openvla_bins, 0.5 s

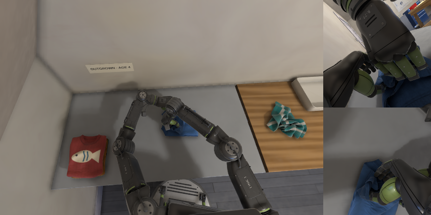R 71 111 908, 51 54 67, -80 1 60, 42, tips 15 18 124, 21 75 125, 4 75 125, -12 76 122, -27 78 109. L 80 23 951, 56 45 69, -81 16 56, 42, tips 15 -18 124, 21 -75 126, 4 -75 126, -13 -76 122, -27 -77 109. Base. Camera 920, 0 -46 -89

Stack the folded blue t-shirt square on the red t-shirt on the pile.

127 117 102 131 125 142 111 128 128 128 128 128 128 128 128 128 128 128 128 128 128 128 126 114 104 130 116 136 112 128 128 128 128 128 128 128 128 128 128 128 128 128 128 128 128 128 128
